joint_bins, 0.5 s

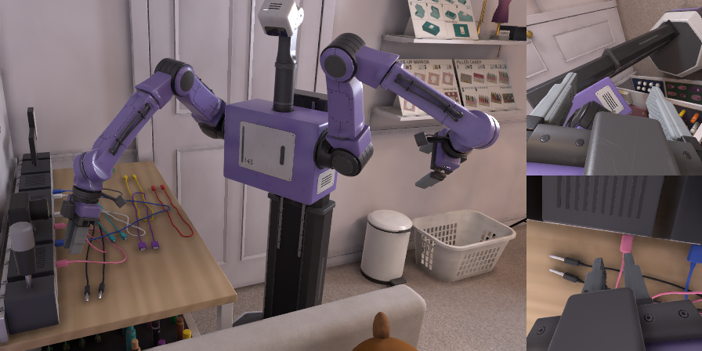R joints 133 -9 -1 82 12 -37 26, 646 -210 87, 33 -6 -94, -20 -98 0, 26. L joints 157 -6 -90 124 30 -119 63, 34 438 304, -48 -57 -67, 69 24 -69, 94. Torso joints 686. Base. Camera 1177 722 675, -77 -53 -36, -59 81 5

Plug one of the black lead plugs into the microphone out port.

136 161 155 154 94 167 55 70 128 128 128 128 128 128 128 255 128 128 128 128
